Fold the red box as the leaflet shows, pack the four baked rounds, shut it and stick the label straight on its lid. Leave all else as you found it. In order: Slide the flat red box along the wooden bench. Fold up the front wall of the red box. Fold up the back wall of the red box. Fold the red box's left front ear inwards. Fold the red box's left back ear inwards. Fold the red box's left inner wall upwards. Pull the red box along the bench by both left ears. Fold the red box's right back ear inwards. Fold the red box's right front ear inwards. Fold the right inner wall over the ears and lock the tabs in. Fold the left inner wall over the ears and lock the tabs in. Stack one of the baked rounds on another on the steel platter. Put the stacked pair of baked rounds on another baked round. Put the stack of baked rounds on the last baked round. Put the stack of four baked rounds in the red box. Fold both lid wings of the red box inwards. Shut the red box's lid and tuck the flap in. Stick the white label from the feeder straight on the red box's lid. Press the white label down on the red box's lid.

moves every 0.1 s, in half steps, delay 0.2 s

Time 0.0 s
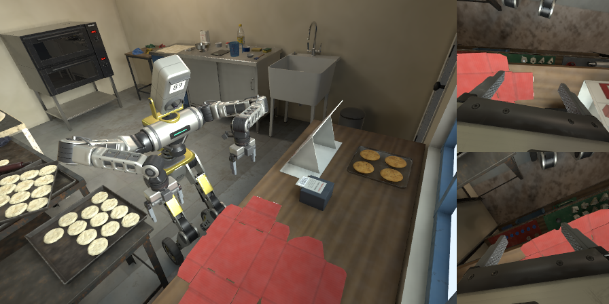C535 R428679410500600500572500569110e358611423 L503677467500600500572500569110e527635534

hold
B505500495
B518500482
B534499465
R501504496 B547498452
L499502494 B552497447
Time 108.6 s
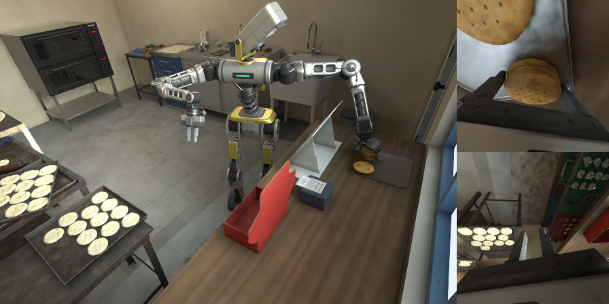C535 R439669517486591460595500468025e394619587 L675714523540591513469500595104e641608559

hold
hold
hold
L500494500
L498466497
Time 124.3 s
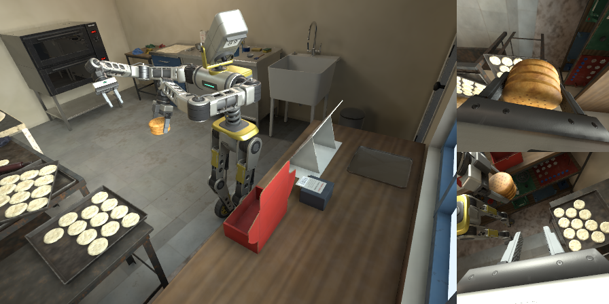C535 R350620536543579456428500430043e366606614 L403646513471591472569500428091e462604471

B505500499
B506500499
B506500499
B507500499
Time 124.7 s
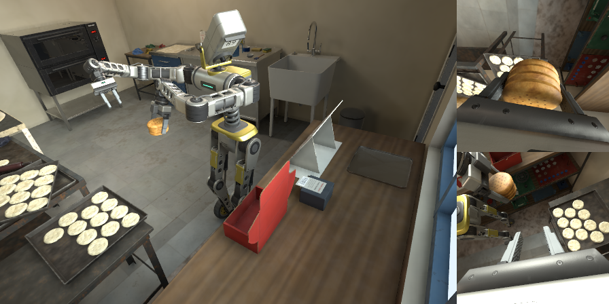C535 R349620535543579456428500431043e365606613 L401646512471591472569500427091e461604470

B507500498
B508500498
B508500498
B509500498
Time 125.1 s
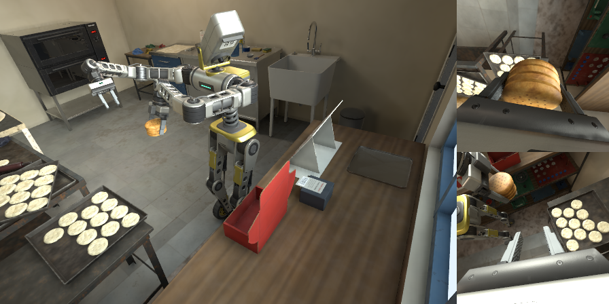C535 R347620534542579456428500431043e363606611 L399646510471591472568500427091e458604468

B509500498
B510500498
B510500498
B510500498
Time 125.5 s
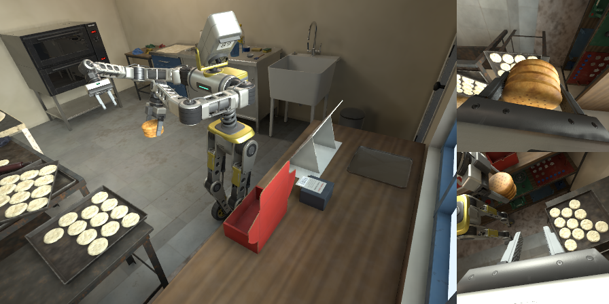C535 R343620532542579455427500432043e360606609 L395646508470591472568500427091e454604465

B510500498
B510500498
B511500498
B511499498
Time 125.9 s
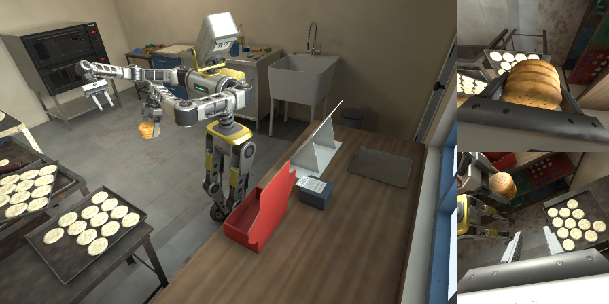C535 R340620530542579455427500432043e358606607 L392646506470591472568500426091e451604463

B511499498
B511500498
B511501497
B511500497
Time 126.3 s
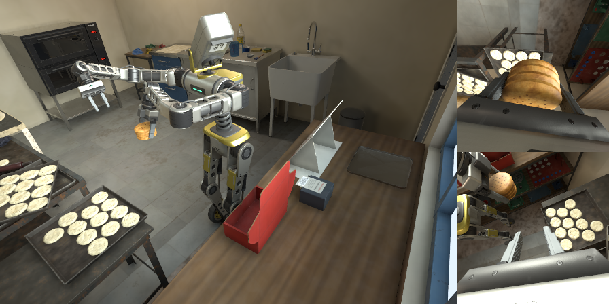C535 R336620527542579455426500432043e354606604 L388646503470591472567500426091e446604459

B511500498
B511500498
B511500498
B511500498
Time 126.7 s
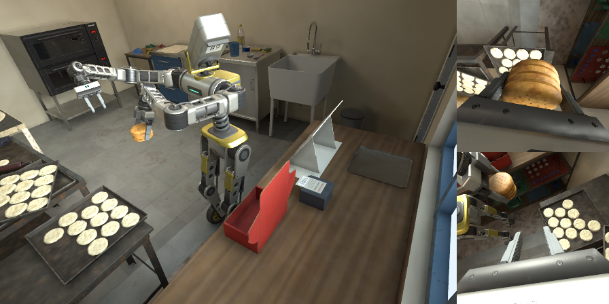C535 R333620525541579455426500433043e351606602 L384646501470591473567500425091e443604457

B511500498
B510500498
B510500498
B510500498
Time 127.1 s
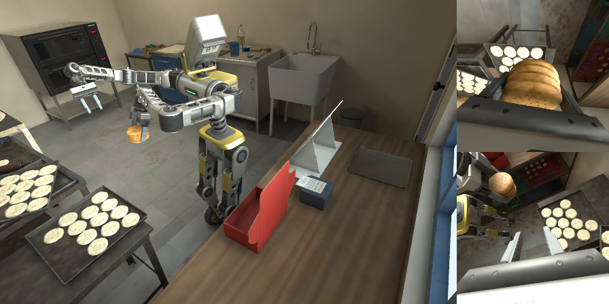C535 R328620523541579454425500433043e347606600 L380646498470591473566500425091e437604453

B510500498
B509500498
B508500498
B508500498
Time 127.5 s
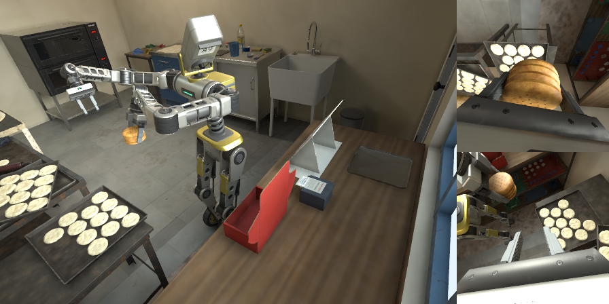C535 R326620521541579454425500434043e345606598 L377646496470591473566500425091e435604451

B508500498
B508500498
B507500499
B506500499
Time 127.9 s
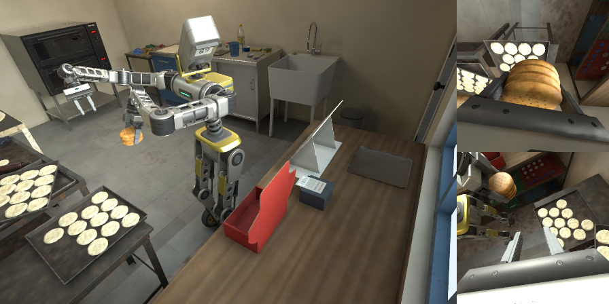C535 R323620520541579454425500434043e343606596 L374646494469591473565500424091e431604449

B506500499
B505500499
B505500499
B504500499
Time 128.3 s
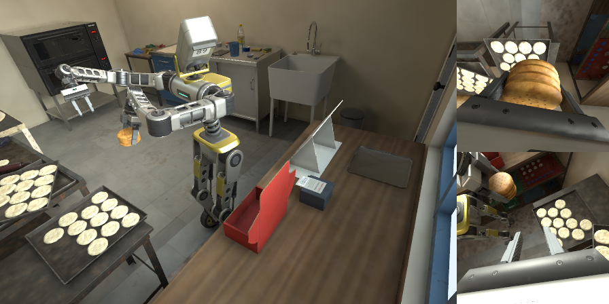C535 R321620518540579454424500434043e341606595 L372646493469591473565500424091e429604448

B503500499
B503500499
hold
hold
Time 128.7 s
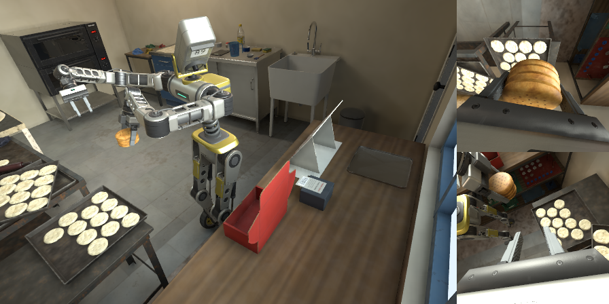C535 R319620518540579454424500435043e340606594 L371646492469591473565500424091e427604447

B501500500
B503500500
B513500498
B528500494
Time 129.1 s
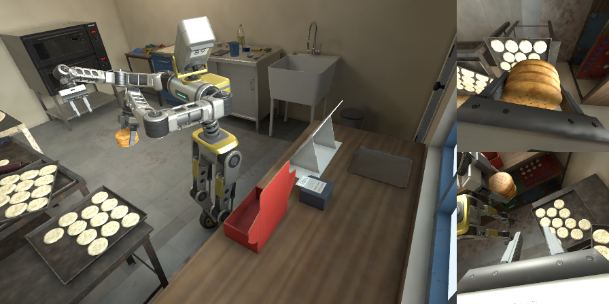C535 R319620517540579454424500435043e339606594 L370646491469591473565500424091e426604446

B542499491
B549499490
R498502499 B548500490
B539500492
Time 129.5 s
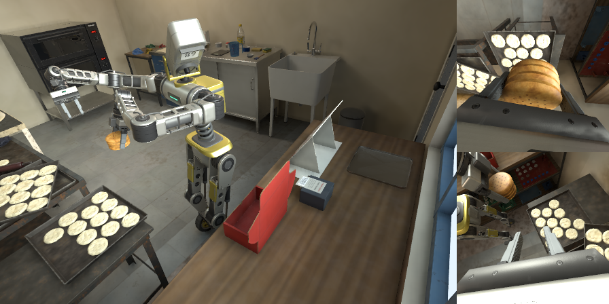C535 R306620510539579453423500437043e328606586 L356647483469591474563500422091e412604437

B523500495
hold
hold
hold
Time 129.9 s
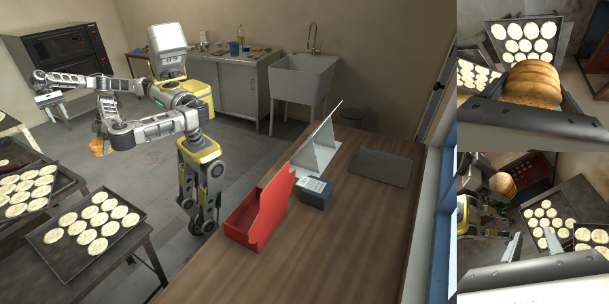C535 R296621505539579452422501438043e320606581 L346647477469592475562500421091e401604430

hold
hold
hold
hold
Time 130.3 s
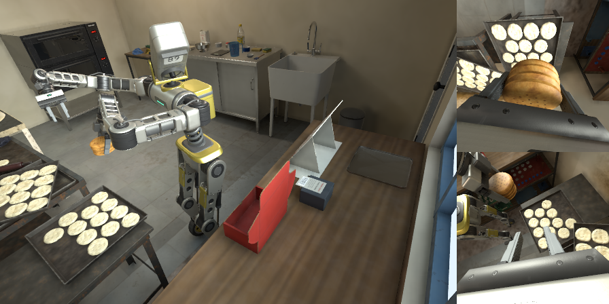C535 R297620506538579452422500438043e320606581 L347647478468591475562500421091e402604430

E494499
E476498
E447497
E414496
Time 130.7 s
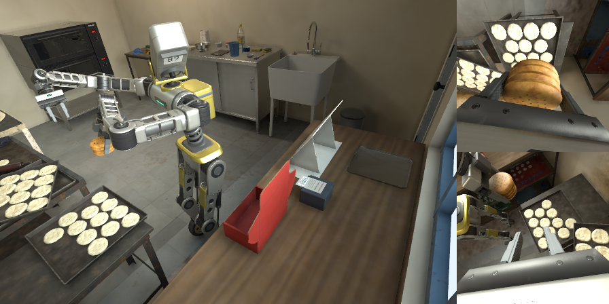C535 R297620506538579452422500438043e320606581 L347646478468591475562500421091e402604430

E384494
E362493
E348492
E346492
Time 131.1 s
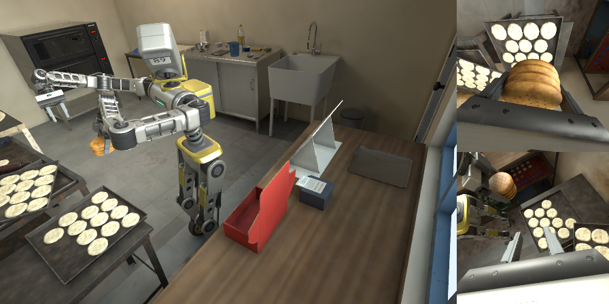C535 R297620506538579452422500438043e320606581 L347646478468591475562500421091e402604430

E354492
E373493
E400494
E435496
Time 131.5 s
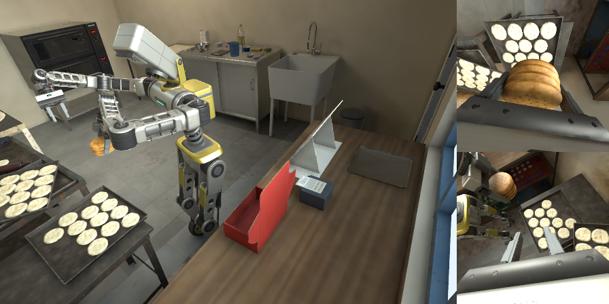C535 R297620506538579452422500438043e320606581 L347646478468591475562500421091e402604430

hold
hold
hold
hold
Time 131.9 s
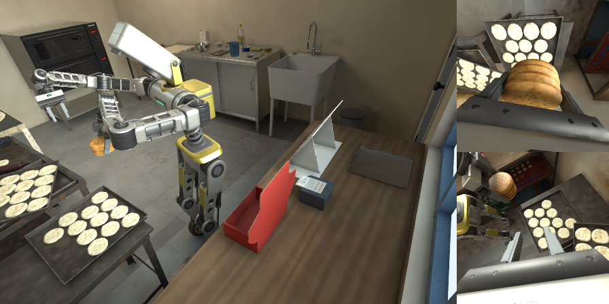C535 R297620506538579452422500438043e320606581 L347646478468591475562500421091e402604430

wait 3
B500500501
B500500503
B500500505
B501500508
B501500510
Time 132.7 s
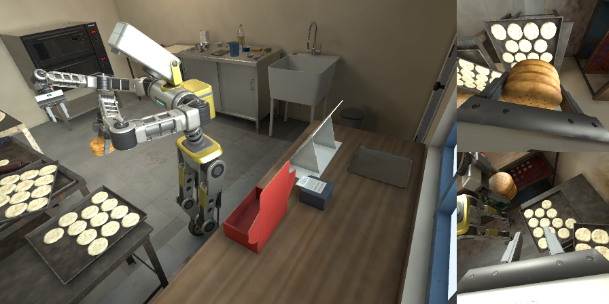C535 R297620505539579452422500437043e320606580 L348646477468591474562500422091e403604430

B502500512
B502500514
B502500516
B502500517
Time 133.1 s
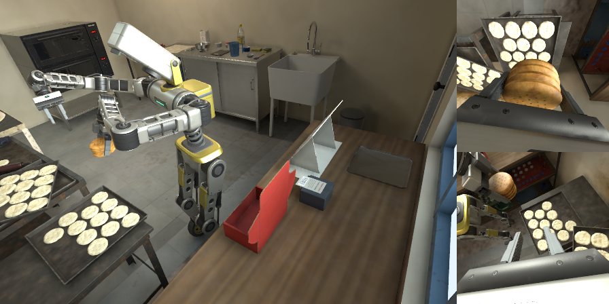C535 R298620500540579454424500435043e317606576 L349646474469591473564500424091e406604429

B502500517
B502500517
B502500516
B502500515
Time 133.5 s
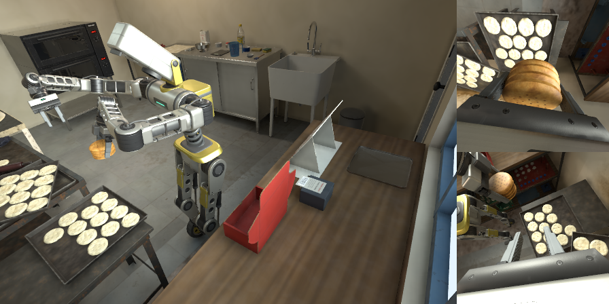C535 R299620493542579456428500431043e314606569 L351646469471591472568500427091e410604427

B502500514
B502500512
B501500510
B501500508
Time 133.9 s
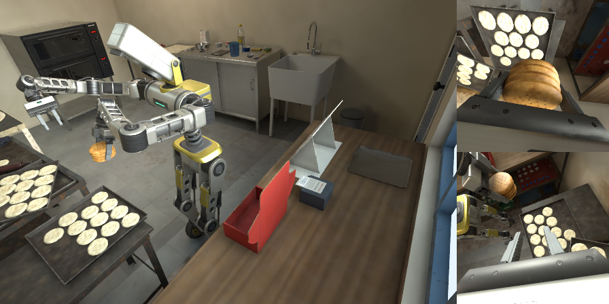C535 R300620486544579458431500428043e312606563 L353646465472591471571500430091e414604425

B501500505
B501500503
hold
B500500503
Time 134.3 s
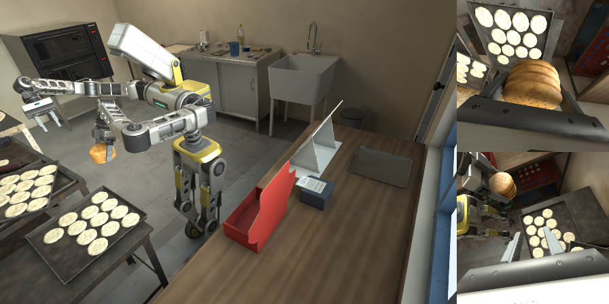C535 R300620483545579459432500427043e311606561 L354646463472591470573500432091e415604424

B500500505
B501500508
B502500511
B502500513
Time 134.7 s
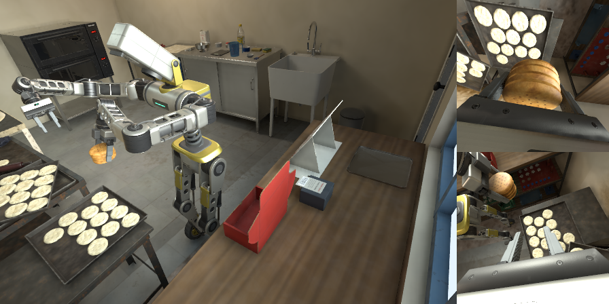C535 R300620481546579459433500426043e311606559 L354646462473591470574500432091e416604424

B502500514
B502500515
B502500517
B502500517
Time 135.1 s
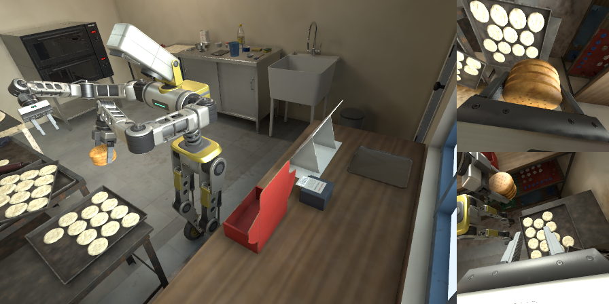C535 R301620476547579461436500424043e309606555 L356646459474591469576500435091e419604423

B502500517
B502500516
B502500515
B502500514
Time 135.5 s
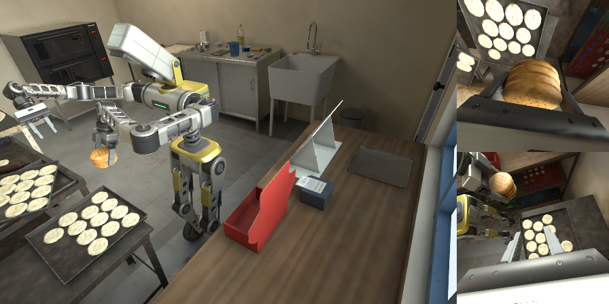C535 R304620468549579463440500420043e307606546 L359646454476591468579500439091e425604421

B502500512
B501500510
B501500508
B500500505
